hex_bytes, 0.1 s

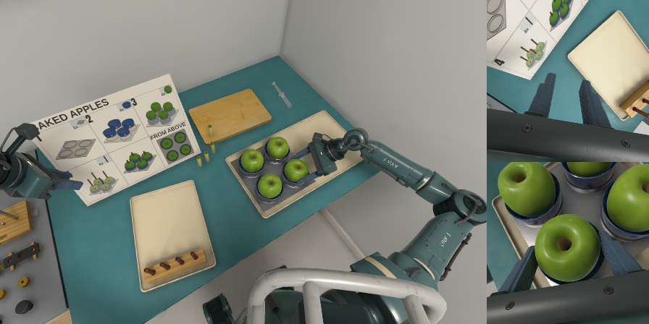R 203 714 393, -67 74 -9, -14 -1 99, 78. L -406 525 251, 21 93 31, 83 0 -56, 32. Base. Camera 774, 2 86 51, 100 -2 0

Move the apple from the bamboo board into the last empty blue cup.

7F98048088117FD7EA25B800800800800800800B46800800800
